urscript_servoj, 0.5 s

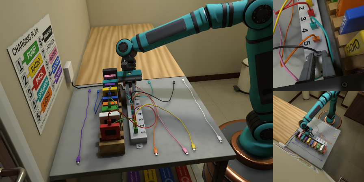R joints 13 12 100 35 80 66, 739 -31 866, 0 59 -81, 100 1 0, 15. Base. Camera 774 773 1399, -6 -85 -53, -99 10 -4
servoj([0.2334, 0.2108, 1.7391, 0.6153, 1.3966, 1.1565])
rq_move(220)
set_base([0.000, 0.000, 0.0000])

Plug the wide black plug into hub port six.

servoj([0.2312, 0.2199, 1.7572, 0.6182, 1.3732, 1.1435])
rq_move(255)
set_base([0.000, 0.000, 0.0001])
